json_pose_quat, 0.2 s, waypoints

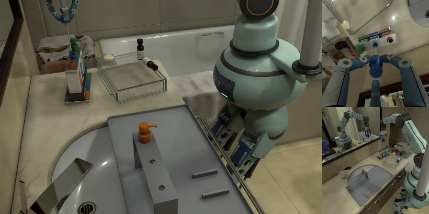R 562 -241 1066, 0 0 -100, 85 52 0, 26, tips 0 -19 146, 19 11 146, -18 11 146. Base. Camera 604 863 1413, -27 -78 -57, -94 33 -1
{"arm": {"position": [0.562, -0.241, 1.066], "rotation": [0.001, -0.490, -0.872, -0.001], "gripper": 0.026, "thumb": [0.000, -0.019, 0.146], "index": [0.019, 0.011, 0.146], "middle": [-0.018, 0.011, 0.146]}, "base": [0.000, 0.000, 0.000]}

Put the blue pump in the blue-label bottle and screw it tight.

{"arm": {"position": [0.562, -0.241, 1.065], "rotation": [0.003, -0.489, -0.872, 0.002], "gripper": 0.011, "thumb": [0.000, -0.007, 0.140], "index": [0.003, 0.002, 0.138], "middle": [-0.003, 0.003, 0.138]}}
